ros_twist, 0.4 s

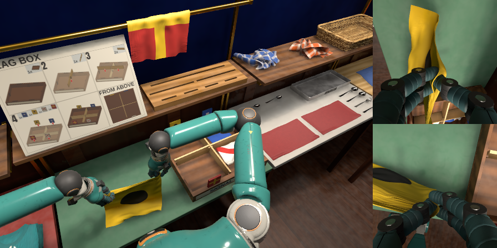R 420 -127 980, 17 1 -99, 21 -98 2, 0, tips 0 -5 146, 12 0 147, -12 6 147. L 423 77 981, 21 -33 -92, 98 -1 22, 0, tips 0 5 146, 12 -2 146, -12 -5 148. Base. Camera -85 40 1795, 61 -35 -71, -48 -88 2

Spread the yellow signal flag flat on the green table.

right_twist: {linear: {x: -0.112, y: 0.001, z: 0.124}, angular: {x: 0.00, y: 0.22, z: 0.09}}
right_gripper: {position: 0.000}
right_thumb: {thumb_x: 0.000, thumb_y: 0.000, thumb_z: 0.000}
right_index: {index_x: 0.000, index_y: 0.000, index_z: 0.000}
right_middle: {middle_x: 0.000, middle_y: 0.000, middle_z: 0.000}
left_twist: {linear: {x: -0.111, y: -0.001, z: 0.124}, angular: {x: 0.08, y: 0.21, z: 0.01}}
left_gripper: {position: 0.000}
left_thumb: {thumb_x: 0.000, thumb_y: 0.000, thumb_z: 0.000}
left_index: {index_x: 0.000, index_y: 0.000, index_z: 0.000}
left_middle: {middle_x: 0.000, middle_y: 0.000, middle_z: 0.000}
cmd_vel: {linear: {x: 0.000, y: 0.000}, angular: {z: 0.000}}
